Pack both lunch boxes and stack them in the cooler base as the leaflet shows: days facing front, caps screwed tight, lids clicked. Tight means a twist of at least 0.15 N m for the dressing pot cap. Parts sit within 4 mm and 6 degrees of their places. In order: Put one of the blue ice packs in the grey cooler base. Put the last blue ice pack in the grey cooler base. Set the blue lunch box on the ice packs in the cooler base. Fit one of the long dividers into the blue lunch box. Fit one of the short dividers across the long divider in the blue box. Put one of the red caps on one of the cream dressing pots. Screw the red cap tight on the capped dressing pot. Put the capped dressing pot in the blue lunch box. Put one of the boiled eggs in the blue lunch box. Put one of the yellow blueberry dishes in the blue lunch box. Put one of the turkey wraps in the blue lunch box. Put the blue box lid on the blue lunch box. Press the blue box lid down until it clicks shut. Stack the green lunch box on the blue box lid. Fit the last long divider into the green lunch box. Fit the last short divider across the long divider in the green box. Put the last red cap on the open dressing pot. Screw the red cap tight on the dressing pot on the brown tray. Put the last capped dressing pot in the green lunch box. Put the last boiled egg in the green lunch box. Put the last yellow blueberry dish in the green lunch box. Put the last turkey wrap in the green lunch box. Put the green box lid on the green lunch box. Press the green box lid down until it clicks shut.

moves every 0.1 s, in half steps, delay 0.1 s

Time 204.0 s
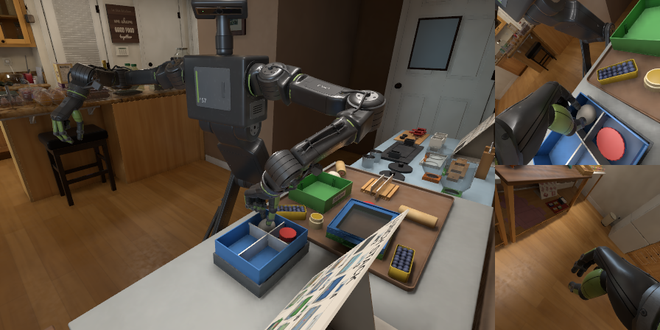C523 R349571474503600506446507416017t515531625i524563625m506563625r490541566l479539560e356532568 L514605406501600499540499409008t515470624i515437625m507457574r490460566l478461560e576536424

L500488500510536502500
L502496500510538502500i500491500e471506477
L502498500510536502500
L502500500508534500500
L502508502506524500500
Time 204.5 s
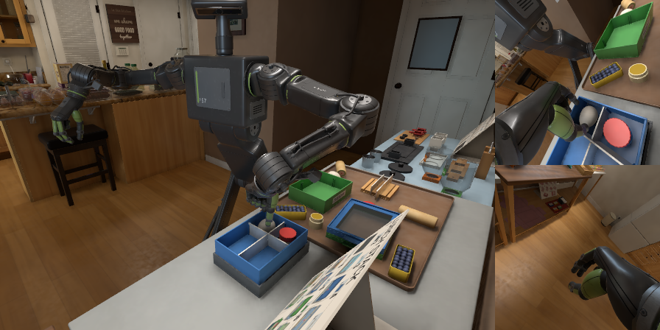C523 R348571474503600506446507416017t515531625i524563625m506563625r490541566l479539560e356532568 L514603406499600508510508401028t514483624i515423625m507457574r490460566l478461560e569538419

L502512502504514500500
L502518502
L502520502
L502518502
L502516500
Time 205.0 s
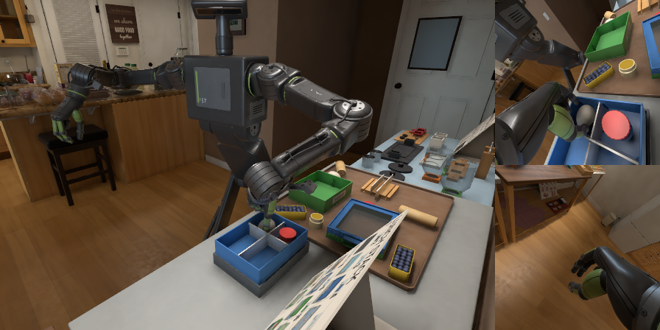C523 R349571474503600506446507416017t515531625i524563625m506563625r490541566l479539560e356532568 L514607406501599511497511401029t514484624i515423625m507457574r490460566l478461560e565541417

L500514500
L500510502
hold
Lt500501500
Li500498501
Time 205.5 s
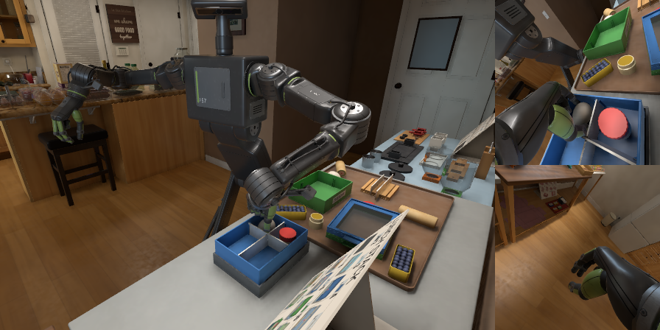C523 R348571475503600506446507416017t515531625i524563625m506563625r490541566l479539560e356532568 L514610406501599511498511401028t515483624i515424625m507457574r490460566l478461560e565542417

hold
Lt500495500i500504500
Li500506500
hold
Lt500498500
Lt500496500i501505499m500500498r500500498l501499498
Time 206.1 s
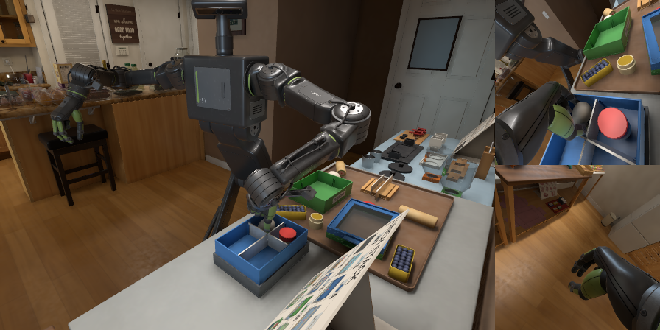C523 R349571474503600506446507416017t515531625i524563625m506563625r490541566l479539560e356532568 L514610406501599511498511401025t515481624i515425626m507457574r490460566l478461560e565542417

Lm500500497r500500497
L500498502500498500500t500493499i501507499m500500497l501500497
L500498502500494500500i500506499m500500497r500500497l500500498
L502498500500490500500
L502498500500488500500t500494499m500500497r500499498l500499498
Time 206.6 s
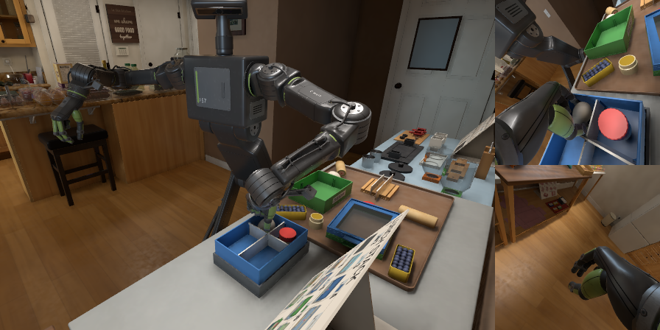C523 R349571474503600506446507416017t515531625i524563625m506563625r490541566l479539560e356532568 L514610406500599511500511401024t515480624i515426626m507457570r490460562l479461556e565542417

L502498502500486502500
L502498502500486502500
L502500502500488500500
hold
hold
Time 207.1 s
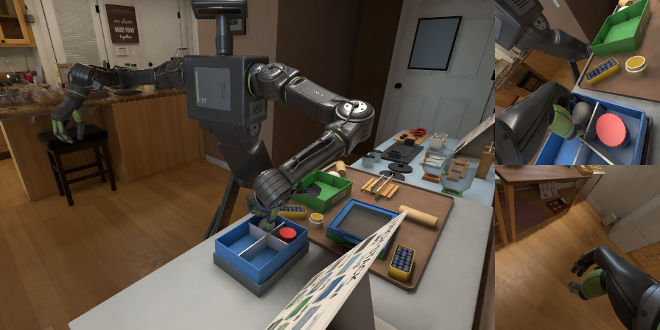C523 R349571474503600506446507416017t515531625i524563625m506563625r490541566l479539560e356532568 L514610406499599511512511401024t515480624i515426625m507457568r491459561l479460555e567541419

hold
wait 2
L502498500
L502498498498498500500
hold
L500500500500498500500
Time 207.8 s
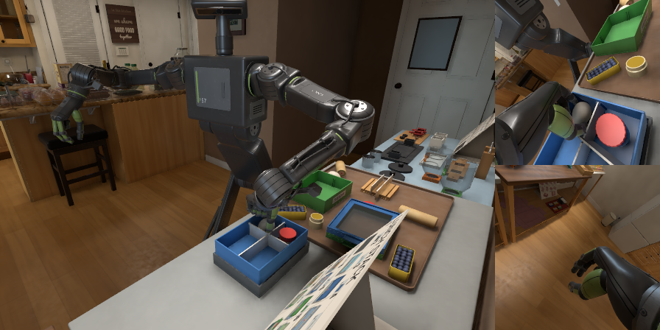C523 R348571474503600506446507416017t515531625i524563625m506563625r490541566l479539560e356532568 L514610406499599510513510401024t515480624i515426625m507457568r491459561l479460555e568541419

L500500500
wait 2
Lt500497500i500503500
Lt500501500i500501500
L502498500t500502500i500498500
Lt500503500i500498500
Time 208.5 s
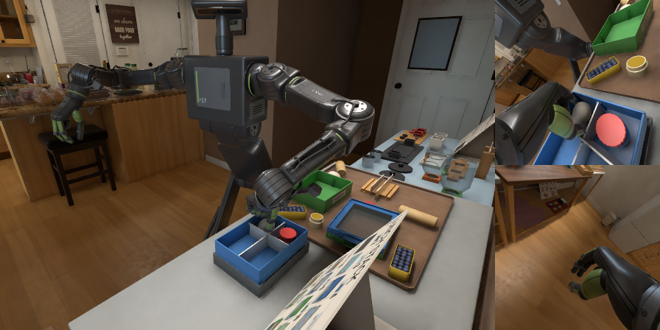C523 R348571475503600506446507416017t515531625i524563625m506563625r490541566l479539560e356532568 L514610406499599510513511401024t515480624i514425626m507457568r491459561l479460555e568541419

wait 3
Lt501503500i500498500
Lt501504500
hold
Lt501504500
Lt501504500i500498499
L502498502t501505500
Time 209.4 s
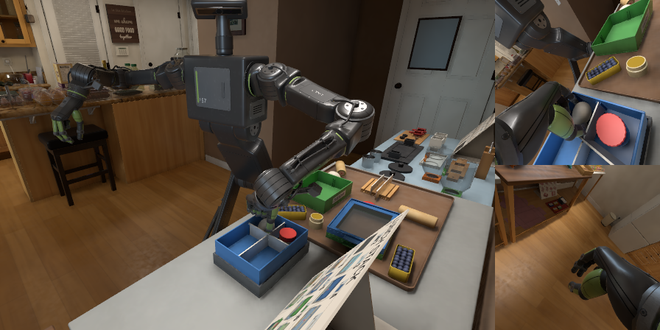C523 R348571474503600506446507416017t515531625i524563625m506563625r490541566l479539560e356532568 L514610406499599510513510401026t514482624i515424626m507457568r491459561l479460555e568541419

hold
L502494502i499496500
L502486500t502504500
L500466500
L500444502
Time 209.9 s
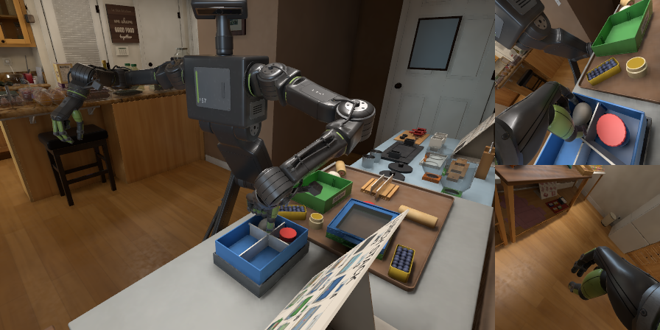C523 R349571474503600506446507416017t515531625i524563625m506563625r490541566l479539560e356532568 L514609406499599510513511401030t514484624i515422625m507457568r491459561l479460555e568540419

L500438502t500499500i500501500m500500502r500500502l500500501
L500446502t499497500i501502500m500500504l500501502
L502466502m500500505r500501503l500502503
L500484500r500501503
Lm499500503l500500502
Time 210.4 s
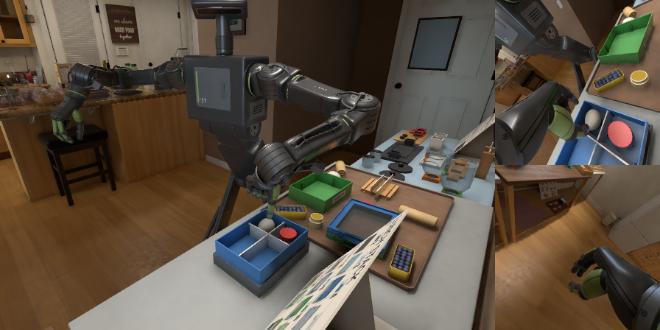C523 R349571475503600506446507416017t515531625i524563625m506563625r490541566l479539560e356532568 L514596406499599510513510401029t515484624i515422625m507457571r491459563l479461557e570537420

Lr499500502
hold
Li500499501l500500501
Lt500506501i501492502m500499511
Lt500517502i504485502m499490532
Lt500521500i505478499m499462547
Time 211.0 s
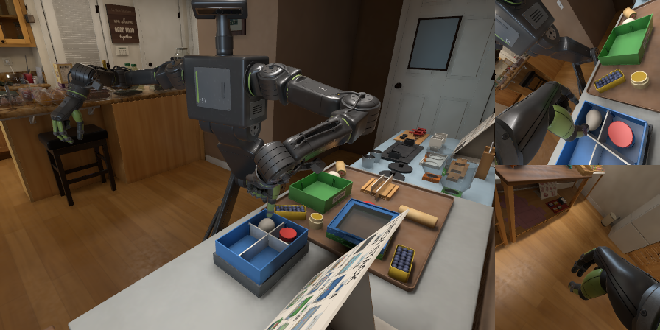C523 R349571474503600506446507416017t515531625i524563625m506563625r490541566l479539560e356532568 L514595405499599511513511401031t515485624i515420626m506457577r490460566l478461559e570537420

Lt500521497i506480497m501440537
Li505488498m501456518
Lt500508498i503495499m501475501
Lm501489499
hold
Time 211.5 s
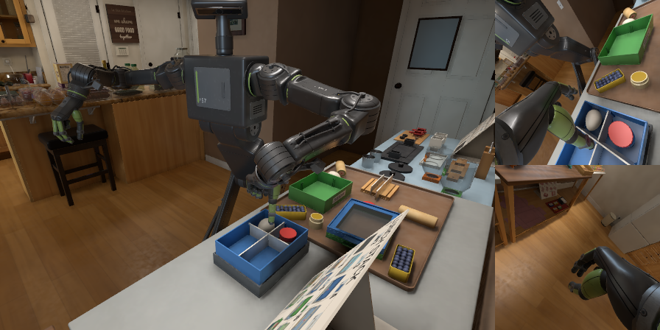C523 R349571474503600506446507416017t515531625i524563625m506563625r490541566l479539560e356532568 L514595405499599511513511401096t515511623i523395624m506401626r490460566l478461560e570537420

hold
Lm500499500 B500499504
B502498513
B503496524
B504494534
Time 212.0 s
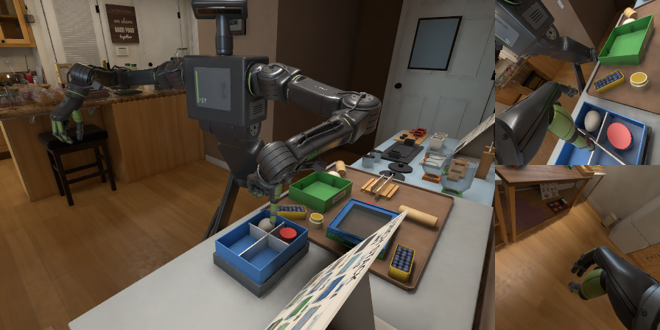C523 R349571472503600506447507415017t515531625i524563625m506563625r490541566l479539560e355532566 L516595406498599511515511402096t515513623i523394624m507394625r490460566l478461560e571537421

B505492543
L500498504 B507490552
B508489560
B508488567
B509487572
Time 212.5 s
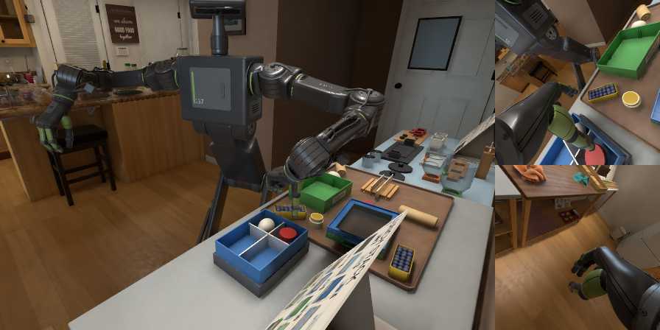C523 R354571449502600507463507407017t515531625i524563625m506563625r490541566l479539560e343532542 L529595414497599510532511406096t515513623i523394624m507394625r490460566l478461560e582537438

B510486575
B510486577
B510486578
B510486578
B509487576
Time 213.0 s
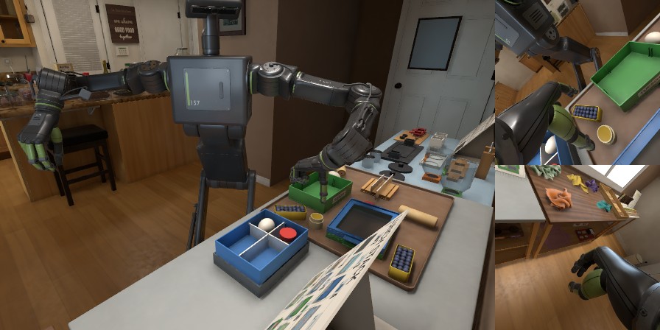C523 R370571414500600507491507401017t515531625i524563625m506563625r490541566l479539560e333532501 L548595430494599509558511419096t515513623i523394624m507394625r490460566l478461560e592537469

B509488571
B509488566
B508489560
B506491552
R500498502 B505492543
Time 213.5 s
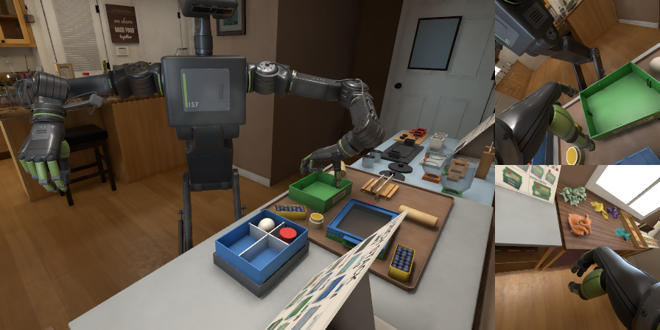C523 R394571388498600507517507402017t515531625i524563625m506563625r490541566l479539560e335532461 L562595450492599507577511437096t515513623i523394624m507394625r490460566l478461560e593536499

B504494534
B503496524
B501498513
hold
hold
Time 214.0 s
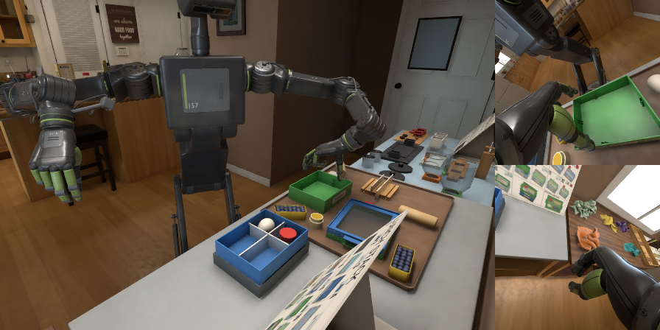C523 R406571378497600506529507404017t515531625i524563625m506563625r490541566l479539560e339532445 L565595460491599506584511446096t515513623i523394624m507394625r490460566l478461560e591536512

L500498502
hold
hold
hold
hold
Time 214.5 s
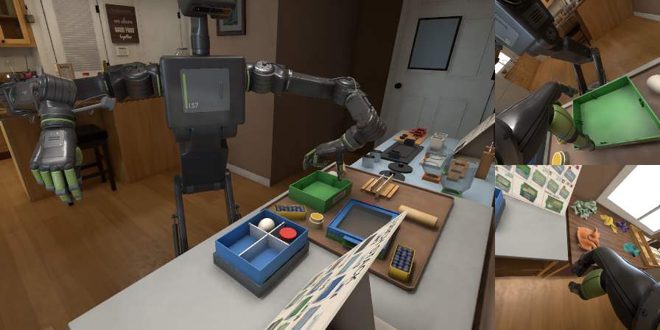C523 R406571379497600506529507404017t515531625i524563625m506563625r490541566l479539560e340532445 L566595460491599506584511446096t515513623i523394624m507394625r490460566l478461560e591537512

hold
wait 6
L502488488500486500500t500496501i501502501m500503500
L505478472500470498500t500483502i501512501m500512500
L509470458498458498500t500483501m500512500
L509464448498448498500t500487500i500511500m500512500
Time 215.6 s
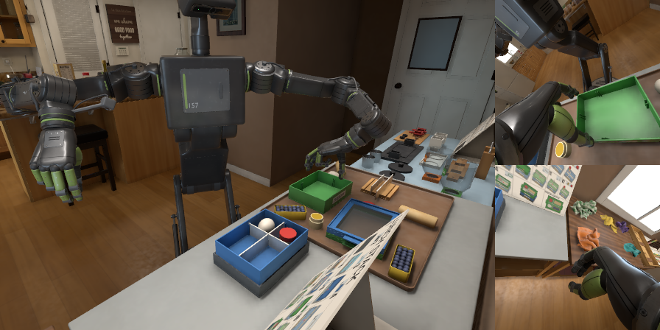C523 R406571379497600506529507404017t515531625i524563625m506563625r490541566l479539560e339532445 L566593456491599505591510459085t515502625i524403626m506401625r490460566l478461560e591536512

L508466446498444496500t500496500i500510500m500512500
L505474448498442496500t500496500i500501500m500502500
L501482452500440496500t500491500i500502500m500502500r500500498l501500498
L495486456500440496500t500498500i500499500m500501500r501500500l501500500
L489494462498442496500t500496500i499503500m500504500r500500499l501500499
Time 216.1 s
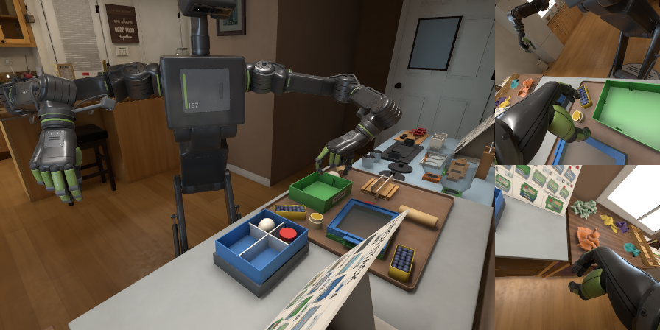C523 R406571379497600506529507404017t515531625i524563625m506563625r490541566l479539560e339532445 L568586441493600500599507513063t515489624i524411626m506411625r490460565l479461559e592534513

L483500467498442496500t500502500i500503500m500504500r500500501l500500501
L477506473500442498500i500504500
L471510479500442498500t500498500i500501500
L464516485500442496500t500501500i500501500
L458522489502442496500
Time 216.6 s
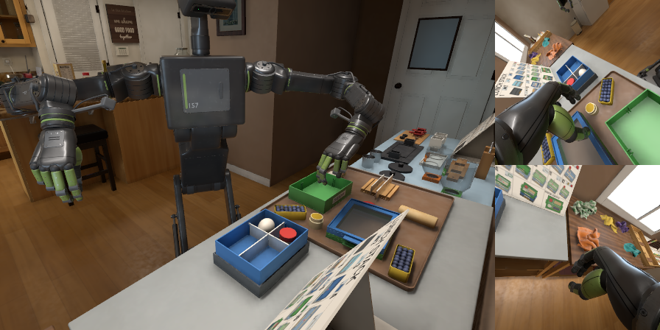C523 R406571379497600506529507404017t515531625i524563625m506563625r490541566l479539560e339532445 L563587432497600498577504564059t515489624i524415626m506416625r490460566l479461559e592533519

L454526495502444496500
L450530499500446498500
L448536501500446498500
L446542504502448500500
L450542505502452500500
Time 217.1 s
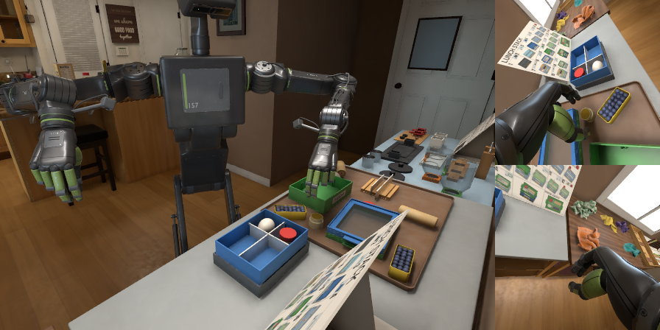C523 R406571379497600506529507404017t515531625i524563625m506563625r490541566l479539560e339532445 L550596431500600499535501594060t515491624i524415626m506416625r490460566l479461559e592534521

L456538505500456498500
L466528503500466498500
L478518501500476500500
L488510502500486500500
hold
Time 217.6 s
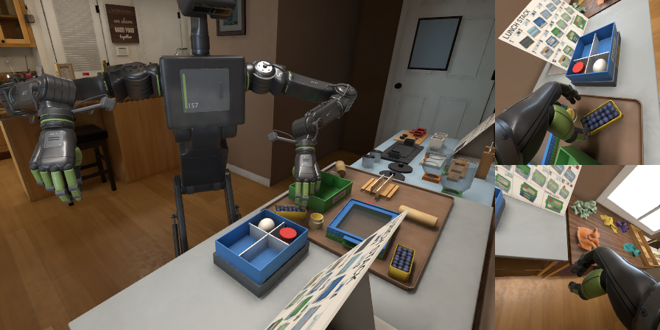C523 R406571379497600506529507404017t515531625i524563625m506563625r490541566l479539560e340532445 L540605431500600500504500600060t515491624i524415626m506416625r490460566l479461559e590542514

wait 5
L502498502
hold
hold
hold
L504512512t500497500m500501500
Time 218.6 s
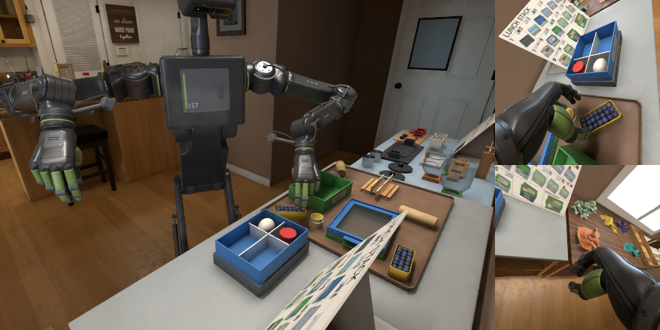C523 R406571379497600506529507404017t515531625i524563625m506563625r490541566l479539560e339532445 L540605431500600500503500600060t515491624i524415626m506416625r490460566l479461559e590543513

L509528520t500495500i500502500m500503500r500499498l500500498
L509538520498500500500t500498500i500501500m500501500r500499500l501500500
L506540514t500495500i500503500m500503500r500500498l500500499
L502532508t500501500i500502500m500501500r500500501l500500501
L500518504l500500501
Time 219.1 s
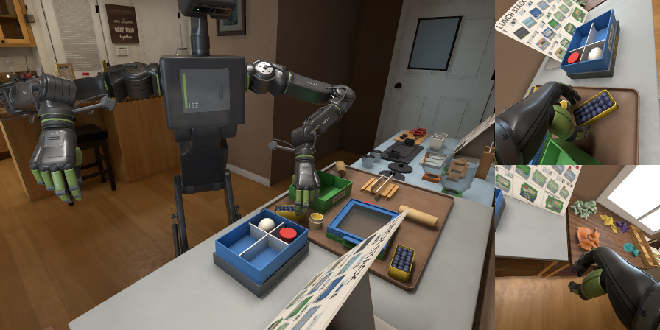C523 R406571379497600506529507404017t515531625i524563625m506563625r490541566l479539560e339532445 L542614435500600500503500600053t515486624i524417626m506418625r490460565l479461559e590544516

Lm500499500
L500500502
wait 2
Lt500495500i500505500m500505500
hold
Lt500495500i500505500m500505500
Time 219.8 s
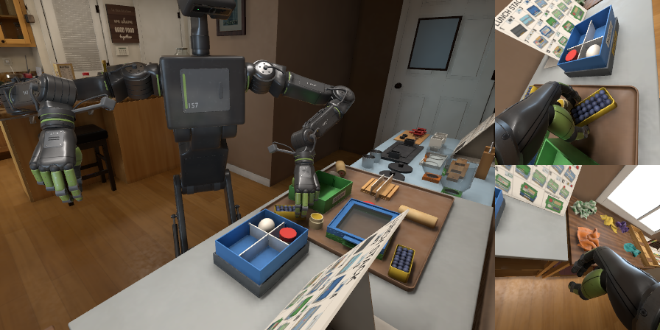C523 R406571379497600506529507404017t515531625i524563625m506563625r490541566l479539560e340532445 L542615435500600499503501600053t515487624i524419626m506419625r490459566l479461560e590545516

Lt500496500i500506500m500505500
Lt500496500i500506500m500505500
Lt500496500i500506500m500505500
Lt500501500i500501500m500505500
Lt500497499i500503499m500502499
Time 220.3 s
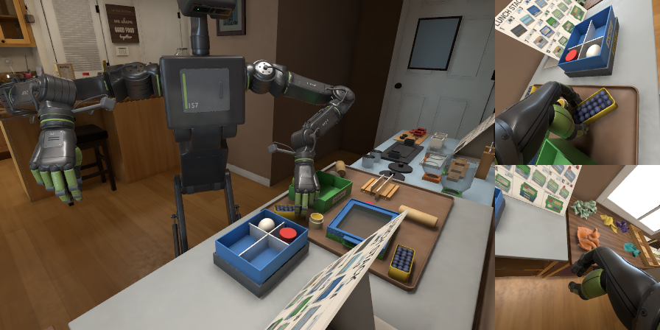C523 R406571379497600506529507404017t515531625i524563625m506563625r490541566l479539560e340532445 L542615435500600499503501600039t515482625i524427626m506427626r490459566l479461560e590545516

Lt501487498i499507498m500504498r500500498l500500498
Lt502478496i499510498m500507498r500500497l501500497
L500492502t502477495i499511498m500509498
L500482502i499512497m499510497r500500497l501499497
L500464500500498500500t502478495i499513497m499511497r500500497
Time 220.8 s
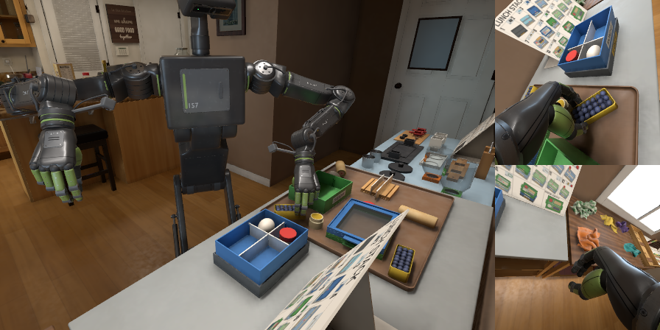C523 R406571379497600506529507404017t515531625i524563625m506563625r490541566l479539560e340532445 L542615435500600499503501600037t515480624i524428626m507428625r490459563l479461557e590545516

L498446500l500500498
L494428492500496500500r500500497l500500498
L491412480500492498500
L483412465500486496500r500499497l500499498e499494448
L475420449500478494500
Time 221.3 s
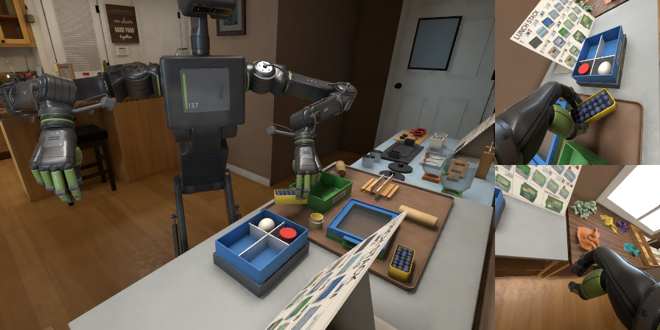C523 R406571379497600506529507404017t515531625i524563625m506563625r490541566l479539560e340532445 L541597431502600499498501600037t515480624i524429625m506429625r490460559l479460553e591541515

L466432435502470492500
L458444427502466492500i498512497r499499498l500499499
L450454425502464492500
L442464426502460490500
L432478430502458490500
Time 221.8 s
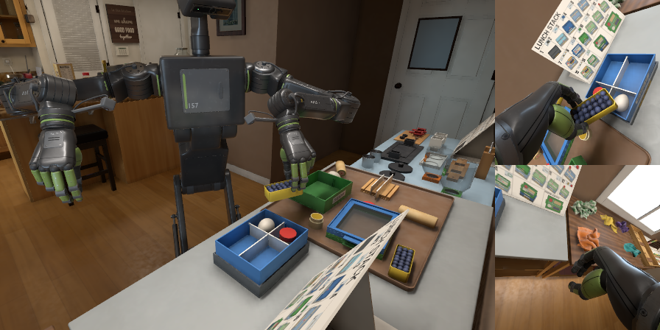C523 R406571378497600506529507404017t515531625i524563625m506563625r490541566l479539560e340532445 L530581412508600503468500595037t515480624i524429625m506429625r490458556l478459551e582546483

L424494436504458490500e400490375
L420510446504460490500e399468391
L419524454504462492500e399460409
L429534462504468494500e404464429
L443534472502474494500e417474450
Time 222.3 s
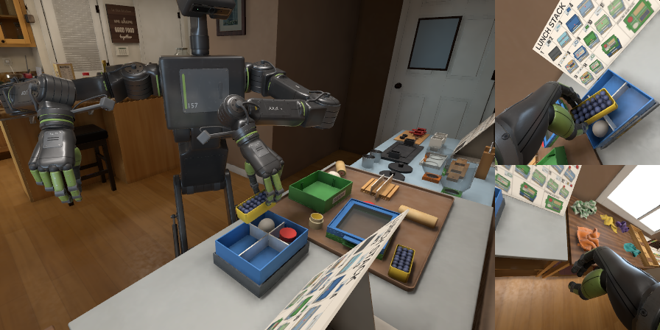C523 R405571378497600506529507404017t515531625i524563625m506563625r490541566l479539560e339532445 L509584396513598512435499576037t515480624i524429625m506429625r490458556l478459551e555542451

L460528483500480496500e437480466
L476518489500488498500e461484481
L488508496500494500500e476492489
hold
hold
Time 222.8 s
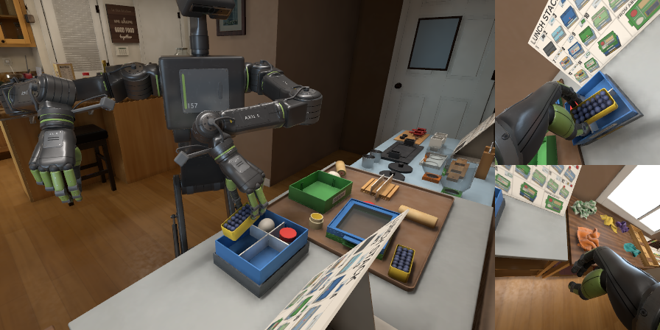C523 R406571379497600506529507404017t515531625i524563625m506563625r490541566l479539560e339532445 L501590392514598515425501566037t515480624i524429625m506429625r490458556l478459551e541536442

hold
L504512500502502504500e502496500
L508526498506504506500e504492500
L508536500504502506500e504504502
L504542502e494518500
L502548504
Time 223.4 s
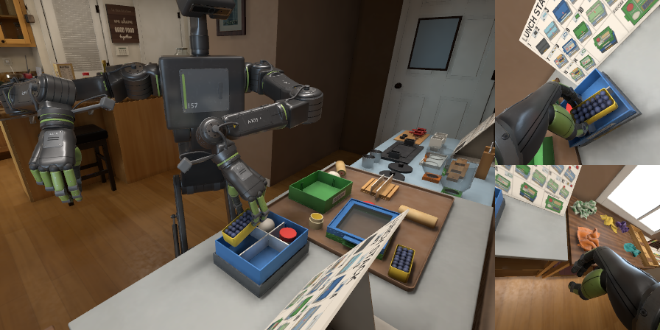C523 R406571378497600506529507404017t515531625i524563625m506563625r490541566l479539560e339532445 L502595392511598517426496567037t515480624i524429625m506429625r490458556l478459551e541536442

L500544502500500500500
L500530502
L500514502
hold
L500500504
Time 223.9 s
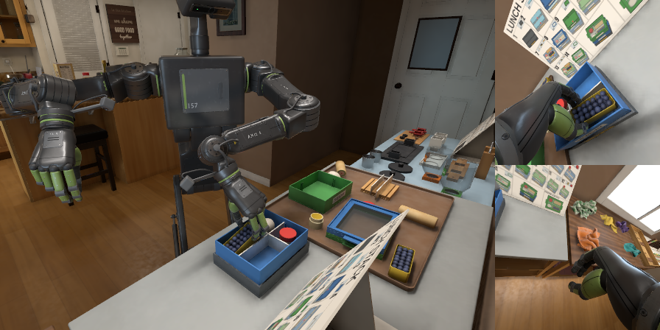C523 R406571378497600506529507404017t515531625i524563625m506563625r490541566l479539560e339532445 L502605391511598518426496567036t515480624i524429625m506429625r490458556l478459551e540541443

hold
hold
Lt501483496i499509498m500508497r500499500
Lt500494499i500503499m500503499
Lt500501500i500499500m500499500r500501500
Lt500503500i500497500m500497500r500501500
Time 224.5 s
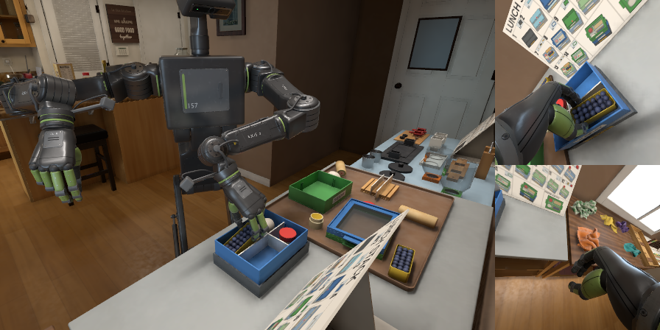C523 R406571379497600506529507404017t515531625i524563625m506563625r490541566l479539560e339532445 L502605392511598518426496567037t515481624i524428625m506428625r490457556l478459551e540542443

Lt500502500
hold
Lt500502500
L502496504
Lt500503500
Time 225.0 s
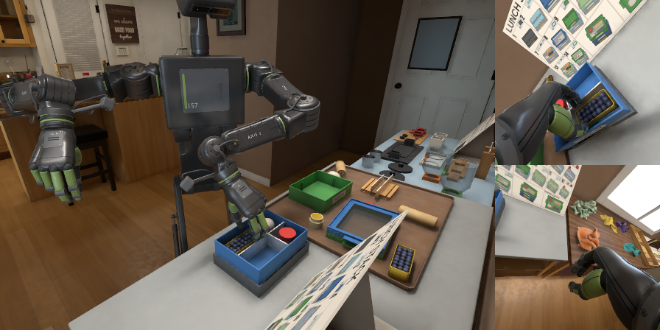C523 R406571379497600506529507404017t515531625i524563625m506563625r490541566l479539560e339532445 L502605392511598518426496567041t515481624i524425625m506425625r490458556l478459551e540541443

L502496502
L500494502t500504500
L500490502
L500484502
L502472502
L502460502t500499500r500500502l500501501
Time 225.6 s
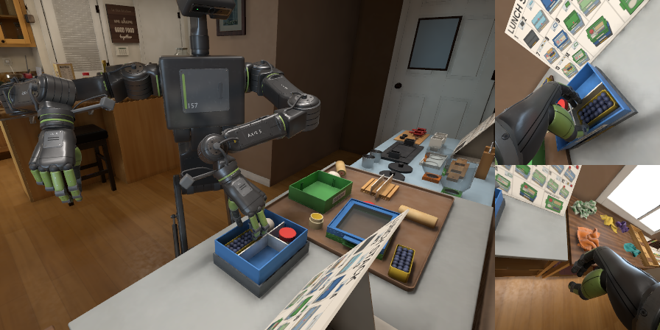C523 R406571379497600506529507404017t515531625i524563625m506563625r490541566l479539560e339532445 L502603392511598518426496567044t515484624i524425625m506425625r490458556l478459551e540541443

L504460502t500497500r500501504
L502468504l501502505
L502482502r500501506l500500504
Ll501501503
L502498502t500499500r500500504l500500502
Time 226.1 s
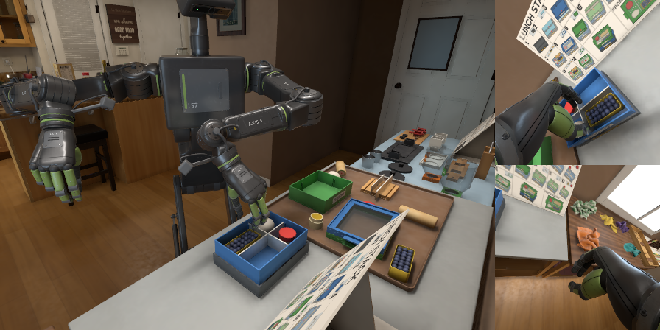C523 R406571379497600506529507404017t515531625i524563625m506563625r490541566l479539560e339532445 L502595392511598518426496567042t515482624i524425625m506425625r490460561l478460555e541537443

Lr500500502
Lr500500502l500500502
hold
L514496504498496500500t500508500i500491500m500491500
L540494509498488500500l501500501e524494509
L568492514496480500500e540476513
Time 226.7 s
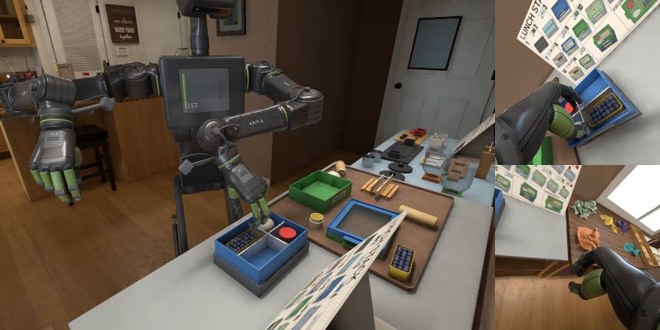C523 R406571379497600506529507404017t515531625i524563625m506563625r490541566l479539560e339532445 L503595392511598517425496567044t515483624i524423626m506423625r490460566l478461559e542537443

L590492519494472500500t500503500e553472522
L603490521494466498500e559484530
L609490521494466498500e557482532
L609492521494466498500e555472534
L607496525494464498500e553480538
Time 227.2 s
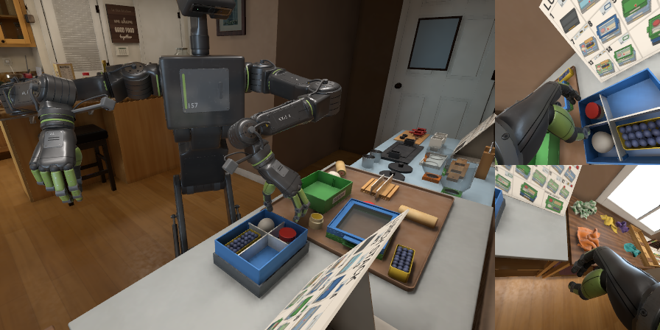C523 R406571379497600506529507404017t515531625i524563625m506563625r490541566l479539560e339532445 L527593396507599515411500545058t515490624i524417625m506416625r490460566l479461559e557531450

L605498527494464498500e549494539
L607500529496466496500
L607502531496466496500
L605504533494464496500
L605504535494464496500e537500543
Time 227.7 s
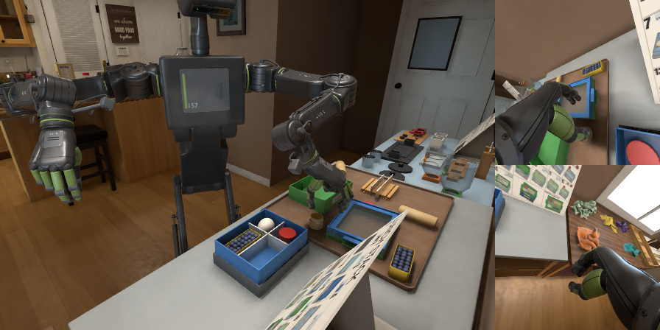C523 R406571379497600506529507404017t515531625i524563625m506563625r490541566l479539560e339532445 L556593403505599512401504513058t515490624i524417625m506416625r490460566l479461559e571529462

L603506537496466494500e531498539
L601508539496466494500e527502537
L601510543496466494500e525506537
L601510545496466494500e523504537
L599512547496466494500
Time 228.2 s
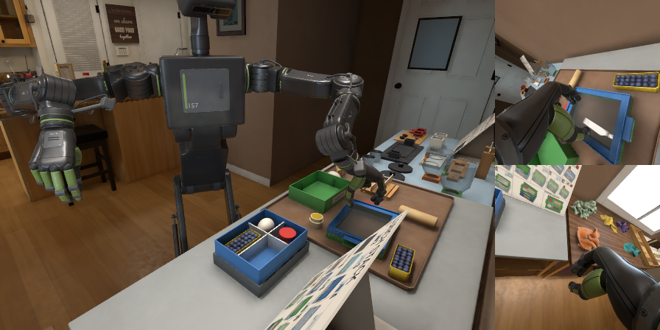C523 R406571379497600506529507404017t515531625i524563625m506563625r490541566l479539560e339532445 L584596414506599509403508479058t515490624i524417625m506416625r490460566l479461559e580530473

L597514549498466494500
L595516549498464494500
L595518549498466492500
L595520551498466492500
L585518546498470494500e502508506
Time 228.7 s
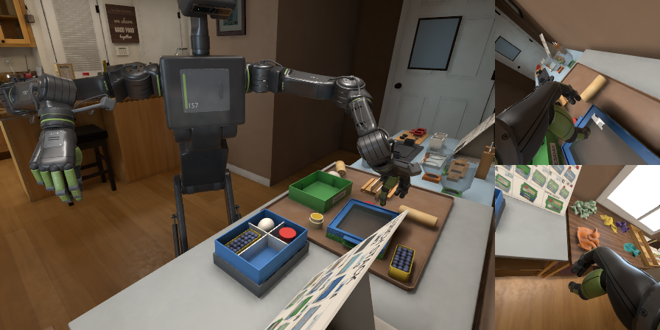C523 R406571379497600506529507404017t515531625i524563625m506563625r490541566l479539560e339532445 L611601427509599510415512448058t515490624i524417625m506416625r490460566l479461559e584533481

L571516540498474494500e498506498
L551510529498480494500
L531506519500488496500
L516502510500494498500
L506500506
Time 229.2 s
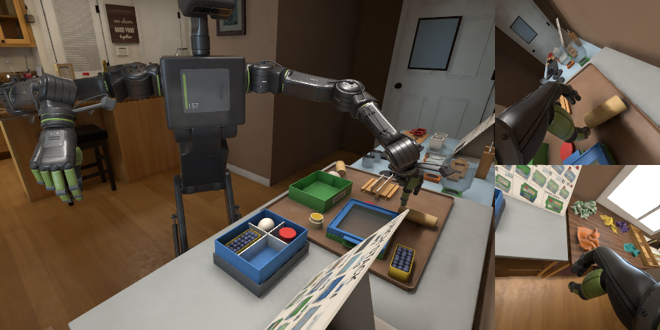C523 R406571379497600506529507404017t515531625i524563625m506563625r490541566l479539560e339532445 L629605436510599511429515431058t515490624i524417625m506416625r490460566l479461559e584535482

hold
hold
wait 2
L498498500
hold
hold
